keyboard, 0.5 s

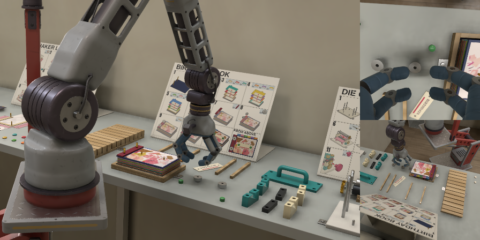R 78 502 1349, 0 100 0, -91 0 42, 28, tips 18 -22 131, 18 22 130, -18 22 131, -18 -22 130. Base. Camera 557, 2 27 96, 100 -6 0

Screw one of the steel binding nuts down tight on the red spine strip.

> d6 f10 s3 x1
